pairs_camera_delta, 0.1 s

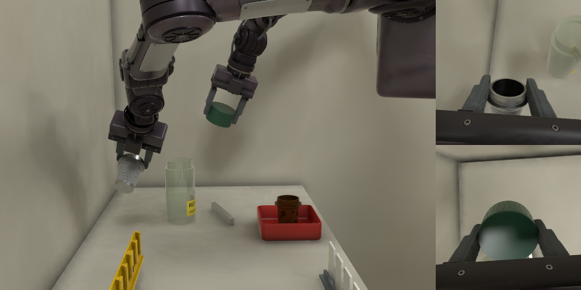R 8 -81 1428, -35 86 38, 93 30 20, 69. L -185 30 1192, -22 60 77, 96 28 6, 48. Base. Camera 414, -1 -98 -18

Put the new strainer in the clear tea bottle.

R: position x=+0 y=+0 z=+0 grip=-10 | L: position x=+17 y=-13 z=+1 rotation rx=+8.9 ry=-2.4 rz=-1.5 grip=-5 | base forward=+0 left=+0 turn_left=+0.0
